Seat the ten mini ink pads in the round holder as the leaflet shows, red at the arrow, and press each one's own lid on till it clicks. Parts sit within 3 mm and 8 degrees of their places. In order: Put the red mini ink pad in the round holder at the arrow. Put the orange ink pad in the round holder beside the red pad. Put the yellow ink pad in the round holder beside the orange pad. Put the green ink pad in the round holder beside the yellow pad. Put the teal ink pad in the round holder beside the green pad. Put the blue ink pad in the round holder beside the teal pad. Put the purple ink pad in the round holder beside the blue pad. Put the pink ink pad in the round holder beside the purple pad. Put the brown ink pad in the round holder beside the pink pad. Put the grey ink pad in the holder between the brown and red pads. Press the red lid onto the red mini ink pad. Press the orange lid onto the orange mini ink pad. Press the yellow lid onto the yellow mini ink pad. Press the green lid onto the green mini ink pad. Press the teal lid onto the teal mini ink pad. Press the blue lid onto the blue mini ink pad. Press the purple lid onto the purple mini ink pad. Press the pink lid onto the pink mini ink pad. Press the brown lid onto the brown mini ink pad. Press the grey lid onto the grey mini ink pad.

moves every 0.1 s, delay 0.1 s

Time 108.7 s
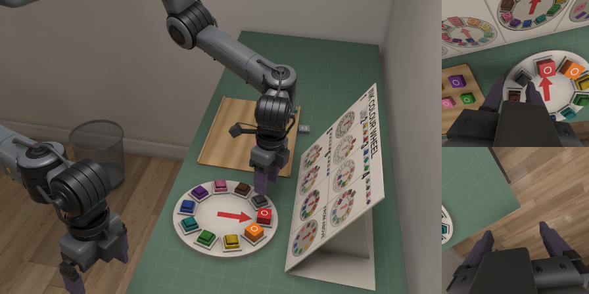C538 R449673376500600500447500415094e375622427 L532695468500600500445500417046e481618530

L516500553500491501500
L516500553501491501500
L516500553501491500500
L515501552500491500500
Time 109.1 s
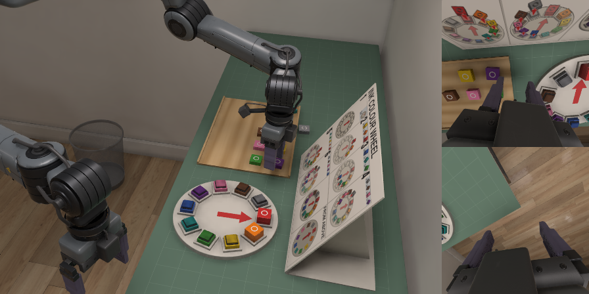C538 R449673376500600500447500415094e375622427 L539695491500600500457500410046e479616541

L514503549500490500500
L513504543500490500500
L510506531500492500500
L505507519500494500500
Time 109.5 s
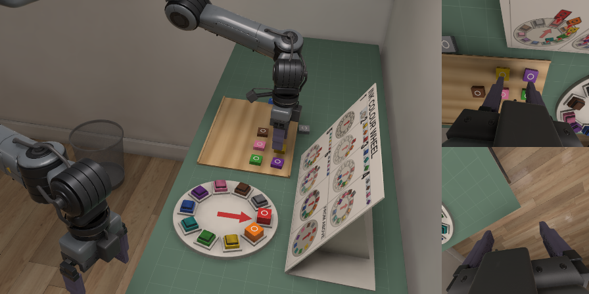C538 R449673376500600500447500415094e375622427 L545696512500600500470499404046e479614550

L502505508
hold
L500500500
hold
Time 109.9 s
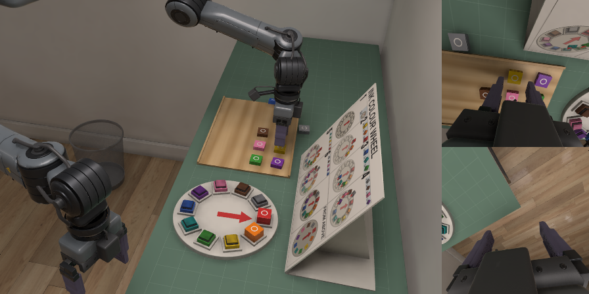C538 R449673376500600500447500415094e375622427 L545698515500600500474499403046e479614551

L500502500
L500512500
L501521500
L500520500
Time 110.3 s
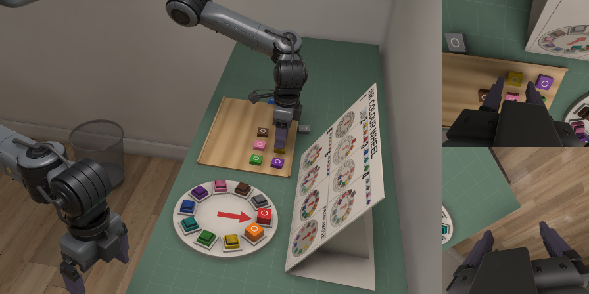C538 R449673376500600500447500415094e375622427 L545703515499600500474500403046e479614551

L500514500
L500507500
hold
hold
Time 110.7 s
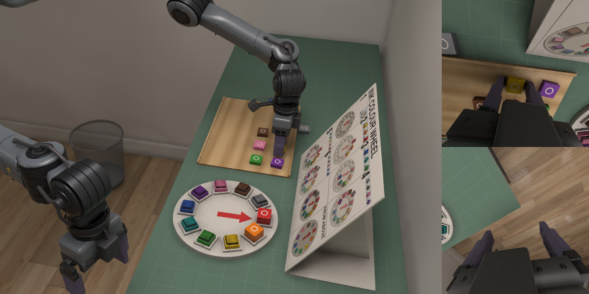C538 R449673376500600500447500415094e375622427 L545707515500600500474500403046e480613550

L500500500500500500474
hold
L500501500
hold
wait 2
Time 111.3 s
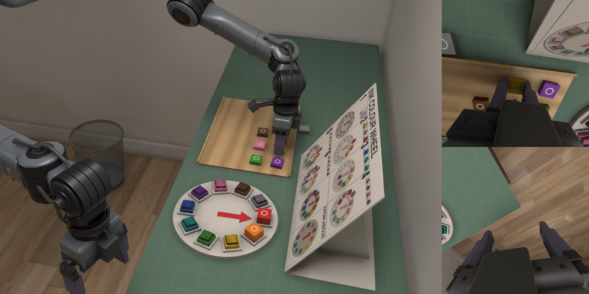C538 R449673376500600500447500415094e375622427 L545707515500600500474500403032e480613550

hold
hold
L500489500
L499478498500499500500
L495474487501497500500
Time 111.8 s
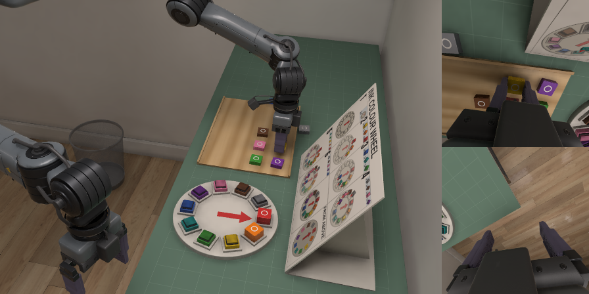C538 R449673376500600500447500415094e375622427 L545702515500600500474500403031e479614551

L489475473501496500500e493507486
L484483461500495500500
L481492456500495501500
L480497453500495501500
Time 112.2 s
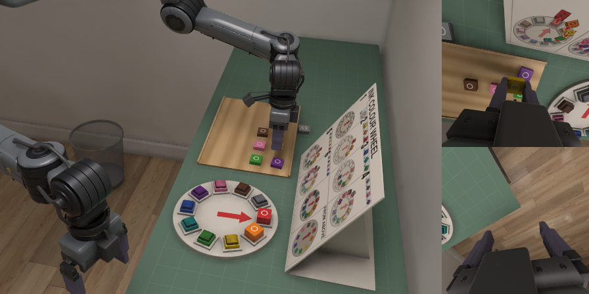C538 R449673376500600500447500415094e375622427 L539695500500600500481500402032e475618542

L480499452500495500500
L480500453500494500500
L481500454500494500500
L481500454499495500500
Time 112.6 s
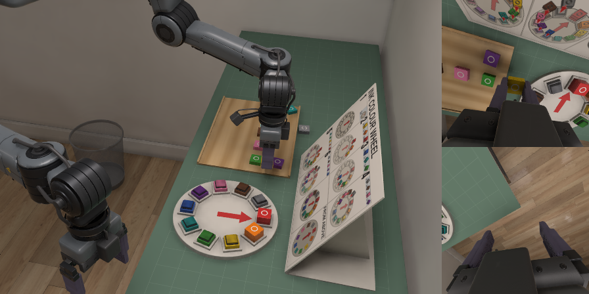C538 R449673376500600500447500415094e375622427 L531694479500600501490501400031e471620531

L480500454499495500500
L480500454500495500500
L480500453500495499500
L481500453500495499500
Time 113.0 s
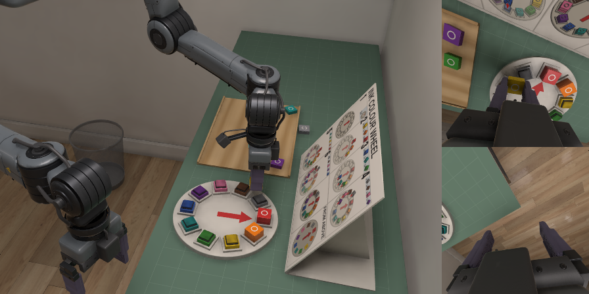C538 R449673376500600500447500415094e375622427 L522694458500600500498500400031e470621522

L480501454500495500500
L481500454499495500500
L481500455499495500500e508495474
L482502458500494500500
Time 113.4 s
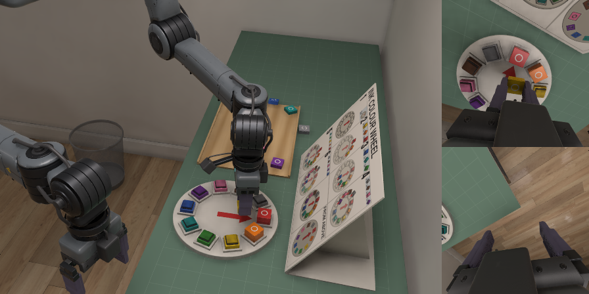C538 R449673376500600500447500415094e375622427 L514695438500600500506500400031e473619511

L485504463500495500500
L488506472499496500500
L492507484499497500500
L497504493500498500500
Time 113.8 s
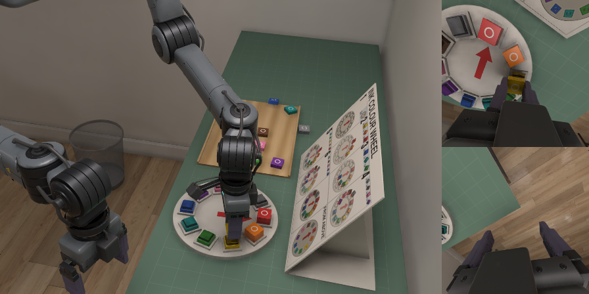C538 R449673376500600500447500415094e375622427 L509697426500600500512500401031e475617503

hold
hold
hold
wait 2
L500505500
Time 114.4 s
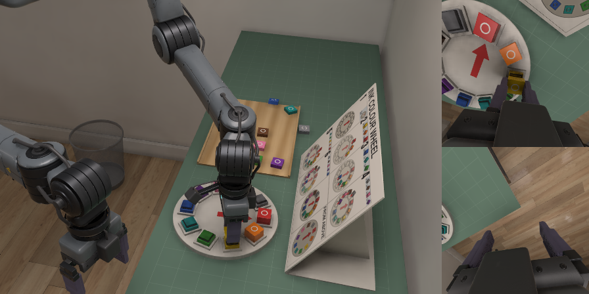C538 R449673376500600500447500415094e375622427 L508697425500600500513500401031e475617502

L500510500
L500510501
L500508500
L500507500
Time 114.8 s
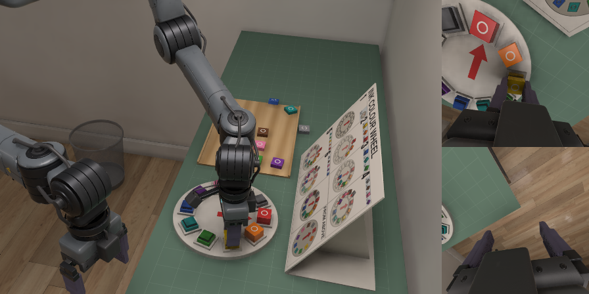C538 R449673376500600500447500415094e375622427 L508701425500600500513500401031e476616501

L500506500
L500505500
hold
hold
L500500500
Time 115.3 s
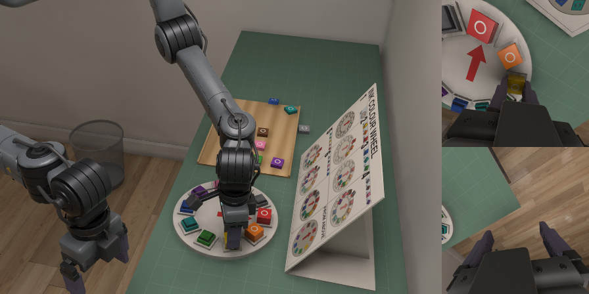C538 R449673376500600500447500415094e375622427 L509702425500600500513500401031e476616501

L500496500
L500496500
L500498501
hold
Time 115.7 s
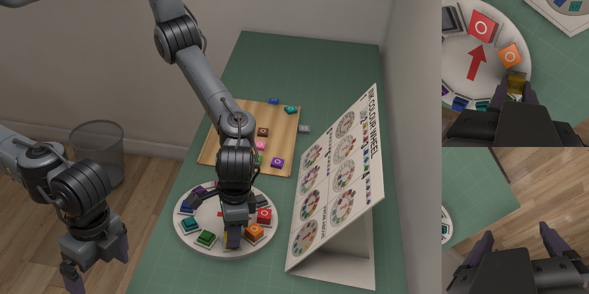C538 R449673376500600500447500415094e375622427 L509701425500600500513500401031e476616501

hold
L500503500500500500515
L500505499
L500504499
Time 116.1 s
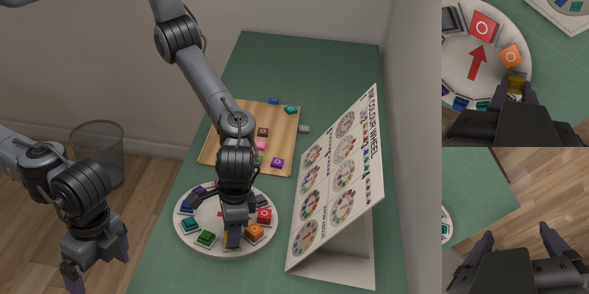C538 R449673376500600500447500415094e375622427 L509702425500600500513500401031e476616501

hold
hold
hold
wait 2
L500490502
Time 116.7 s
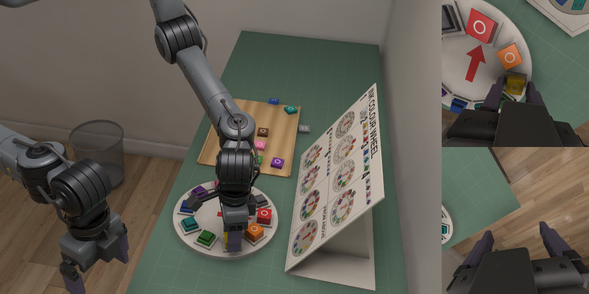C538 R449673376500600500447500415094e375622427 L509703425500600500513500401046e476616501

L501481506
L505483521500503500500
L510489537500506500500
L512495547500506500500e492508533
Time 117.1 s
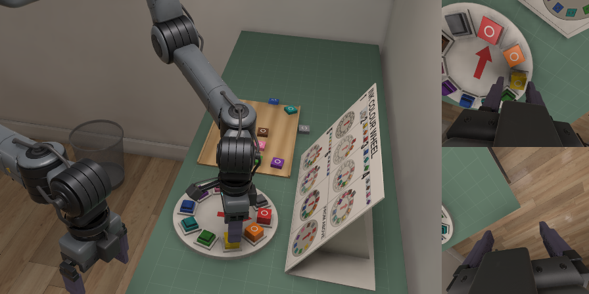C538 R449673376500600500447500415094e375622427 L510696431500600500510500400046e472619509

L513499550500507500500
L513500550500507500500
L512500549501507501500
L512501549501507501500
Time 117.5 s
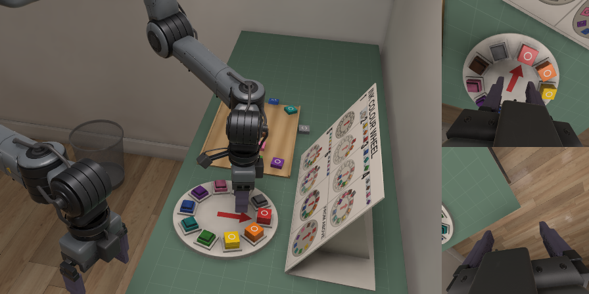C538 R449673376500600500447500415094e375622427 L515695453500600499500499400046e468622523

L513501549500507500500
L513500550500506500500e496499526
L512500549501506500500
L513501549501507500500
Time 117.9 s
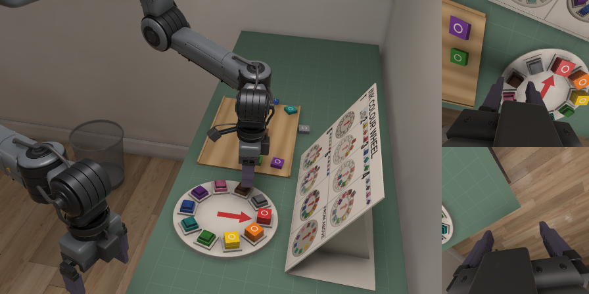C538 R449673376500600500447500415094e375622427 L520695475500600500489500401046e465621534

L512502548500507500500
L511503545500507500500
L510504539500506500500
L508506528500505500500
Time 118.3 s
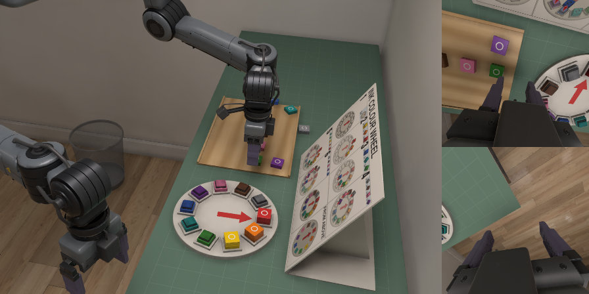C538 R449673376500600500447500415094e375622427 L525696495500600500479500402046e465619546

L505507518500504500500
L502505509
L500501502501501500500
hold
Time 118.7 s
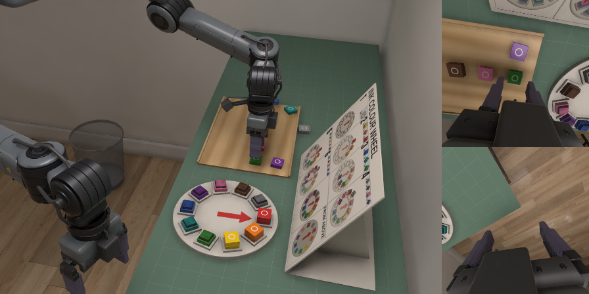C538 R449673376500600500447500415094e375622427 L527698502500600500474500403046e467618550

L500500499500500500500
hold
L500502501
L500512500
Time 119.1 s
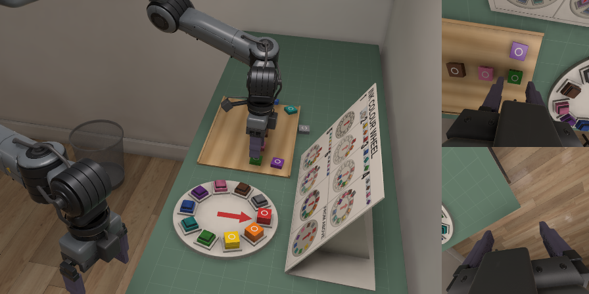C538 R449673376500600500447500415094e375622427 L527698502500600500474500404046e467617550

L500522500
L500521500
L501514500
L501507500
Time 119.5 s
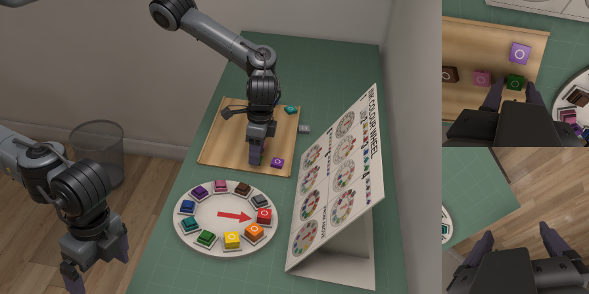C538 R449673376500600500447500415094e375622427 L527706502500600500474500404046e469617551

L500502500
hold
L499500500500500500474
hold
L500500500
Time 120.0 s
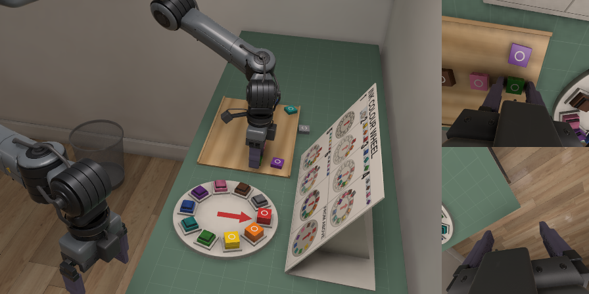C538 R449673376500600500447500415094e375622427 L527707502500600500474500404046e469617551

hold
hold
hold
hold
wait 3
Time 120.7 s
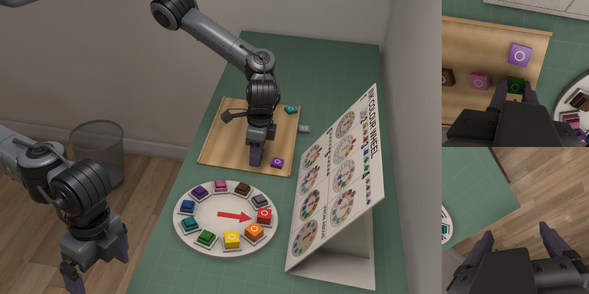C538 R449673376500600500447500415094e375622427 L527707502500600500474500404032e469617551

hold
hold
L500489500
L499478497
L493473485500501500500
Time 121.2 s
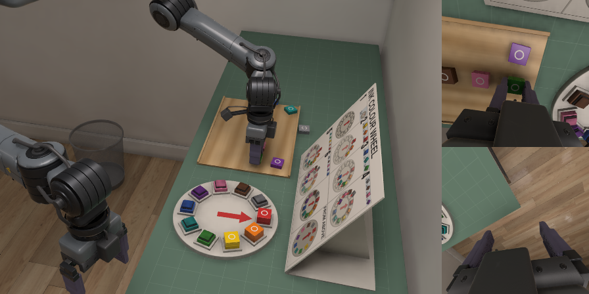C538 R449673376500600500447500415094e375622427 L527702502500600500474500404031e467617550

L486475470500503501500
L482483459500504501500
L479492452500504500500e498506474
L477498451500504500500
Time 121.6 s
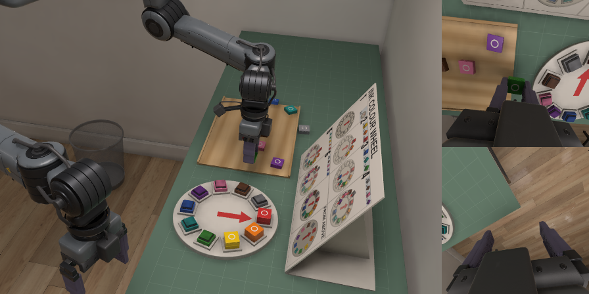C538 R449673376500600500447500415094e375622427 L520695485500600500469500405031e464620540

L478499451500504500500
L478500451500504500500
L477500450500504500500
L477500451500504500500
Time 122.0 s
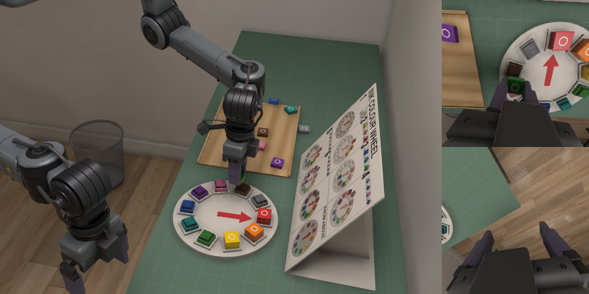C538 R449673376500600500447500415094e375622427 L510695463500600500463500407031e465622529

L478500451499504500500
L478500451499504500500
L478500452500504500500
L479502455500504500500e512495470
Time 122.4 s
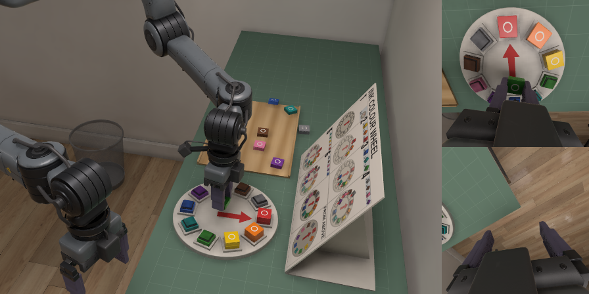C538 R449673376500600500447500415094e375622427 L500695442500600501457500410031e468621517

L482504460499504500500e512494473
L487506472499503500500e509495479
L491507483500502500500
L496505492
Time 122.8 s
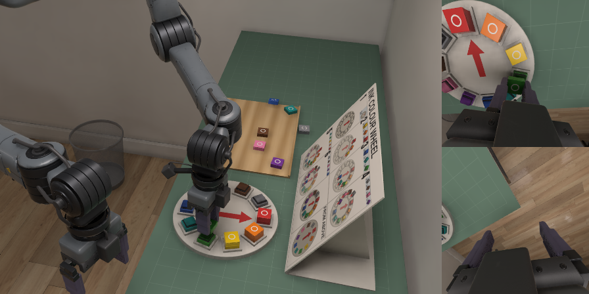C538 R449673376500600500447500415094e375622427 L494697429500600501453501412031e473619508

L499501497499501500500
hold
L500500501
L500501500
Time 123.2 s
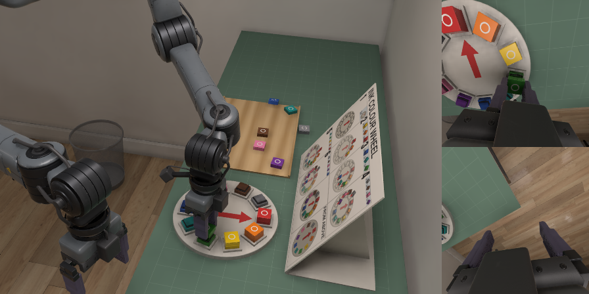C538 R449673376500600500447500415094e375622427 L494698428500600500452500412031e473619508

L500505500
L500508500
L500509500
L500508500
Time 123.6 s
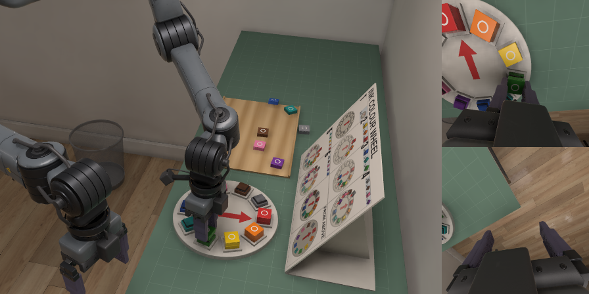C538 R449673376500600500447500415094e375622427 L494701428500600500452500412031e474618507

L501507500
L501506500
hold
L500504501
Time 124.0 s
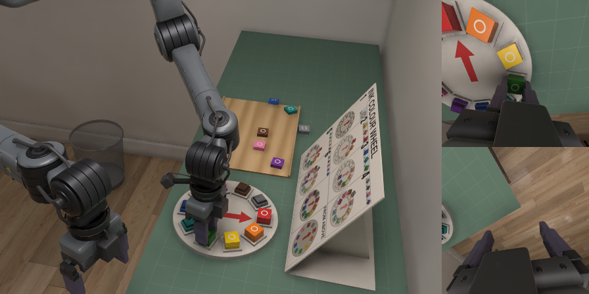C538 R449673376500600500447500415094e375622427 L494702428500600500452500412031e475618507

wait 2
L500500501
L500496501
L500496500
hold
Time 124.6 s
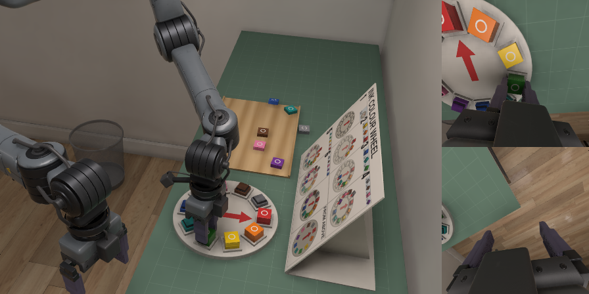C538 R449673376500600500447500415094e375622427 L494701428500600500452500412031e475618507

hold
L500499500
L500500500500500500515
L500503500
L500505500
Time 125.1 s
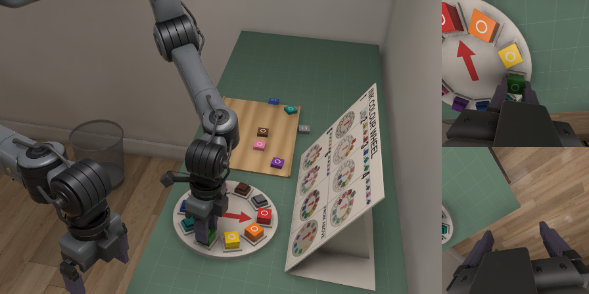C538 R449673376500600500447500415094e375622427 L494702428500600500452500412031e475618507

L500504500
hold
hold
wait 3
L501490502
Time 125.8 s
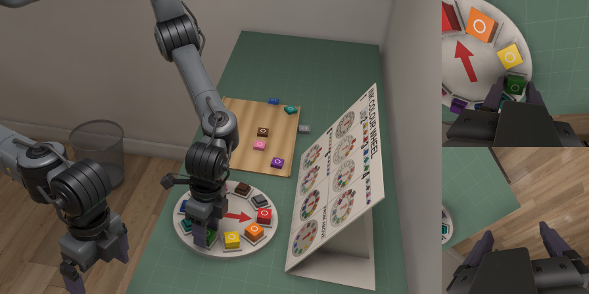C538 R449673376500600500447500415094e375622427 L494703428500600500452500412046e475618507

L503480506
L510482521501496500500
L517490537501493500500
L521496546500491500500
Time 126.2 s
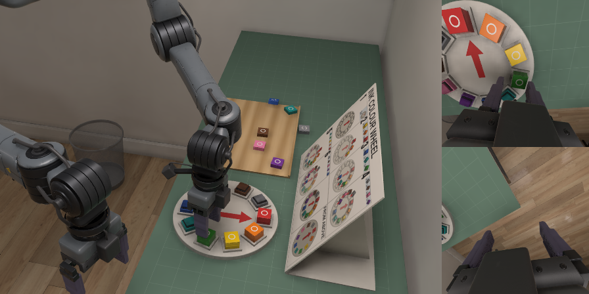C538 R449673376500600500447500415094e375622427 L497696434500600500456500410046e470620514

L523498548500491500500e491504530
L523500548500491500500e492502528
L523500548500491500500e491501526
L522501549501491500500
